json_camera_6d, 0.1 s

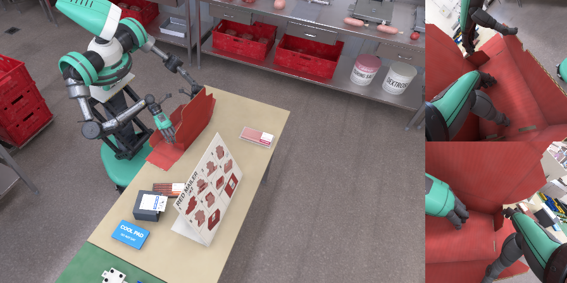R -237 -49 1682, 10 61 79, 58 61 -55, 96, tips 13 -37 105, 23 129 108, 4 130 109, -13 131 104, -31 125 83. L -134 -95 1782, 0 66 75, 39 -69 61, 89, tips 14 7 125, 21 -97 126, 4 -97 124, -13 -100 122, -28 -98 106. Base. Camera 2119, 1 -64 -77
{"right": {"position": [-0.237, -0.049, 1.682], "rotation": [0.809, -0.510, 0.293, 0.579, 0.606, -0.546], "gripper": 0.096, "thumb": [0.013, -0.037, 0.105], "index": [0.023, 0.129, 0.108], "middle": [0.004, 0.130, 0.109], "ring": [-0.013, 0.131, 0.104], "little": [-0.031, 0.125, 0.083]}, "left": {"position": [-0.134, -0.095, 1.782], "rotation": [-0.922, -0.292, 0.254, 0.387, -0.692, 0.609], "gripper": 0.089, "thumb": [0.014, 0.007, 0.125], "index": [0.021, -0.097, 0.126], "middle": [0.004, -0.097, 0.124], "ring": [-0.013, -0.100, 0.122], "little": [-0.028, -0.098, 0.106]}, "base": [0.000, 0.000, 0.000]}

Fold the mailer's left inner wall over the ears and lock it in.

{"right": {"position": [-0.226, -0.043, 1.692], "rotation": [0.863, -0.439, 0.249, 0.496, 0.642, -0.585], "gripper": 0.096, "thumb": [0.015, -0.036, 0.106], "index": [0.023, 0.122, 0.112], "middle": [0.004, 0.130, 0.109], "ring": [-0.013, 0.131, 0.104], "little": [-0.031, 0.125, 0.083]}, "left": {"position": [-0.133, -0.084, 1.799], "rotation": [-0.921, -0.304, 0.243, 0.389, -0.700, 0.599], "gripper": 0.088, "thumb": [0.015, 0.004, 0.125], "index": [0.021, -0.098, 0.126], "middle": [0.004, -0.098, 0.125], "ring": [-0.013, -0.100, 0.122], "little": [-0.028, -0.099, 0.105]}, "base": [0.000, 0.000, 0.000]}
